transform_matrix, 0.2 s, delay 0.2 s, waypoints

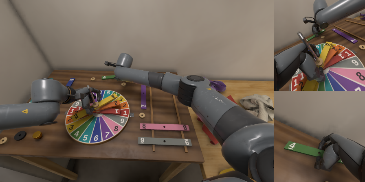R 768 -39 1, 5 26 -96, 95 -30 -3, 12, tips 17 26 108, 26 64 109, 6 45 64, -14 42 57. L 499 94 71, -15 -26 -95, -95 31 6, 24, tips 17 -19 108, 26 -74 109, 6 -43 74, -13 -40 66. Base. Camera 129 -18 525, 67 -15 -73, -22 -98 0
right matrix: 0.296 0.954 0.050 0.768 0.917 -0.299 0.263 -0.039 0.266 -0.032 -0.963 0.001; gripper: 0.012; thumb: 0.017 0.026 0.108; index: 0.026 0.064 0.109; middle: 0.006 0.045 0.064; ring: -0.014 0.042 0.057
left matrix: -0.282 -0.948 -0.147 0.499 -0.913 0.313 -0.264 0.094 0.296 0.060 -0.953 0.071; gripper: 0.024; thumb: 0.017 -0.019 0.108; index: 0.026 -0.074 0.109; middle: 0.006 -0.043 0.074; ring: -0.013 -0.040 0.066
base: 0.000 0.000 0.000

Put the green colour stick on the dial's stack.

right matrix: 0.302 0.952 0.060 0.758 0.915 -0.307 0.261 -0.037 0.267 -0.024 -0.964 0.041; gripper: 0.000; thumb: 0.018 0.029 0.106; index: 0.025 0.057 0.106; ring: -0.013 0.043 0.057
left matrix: -0.282 -0.948 -0.147 0.513 -0.913 0.312 -0.264 0.111 0.296 0.060 -0.953 0.091; thumb: 0.017 -0.019 0.107; index: 0.026 -0.075 0.109; middle: 0.006 -0.044 0.074; ring: -0.013 -0.041 0.066
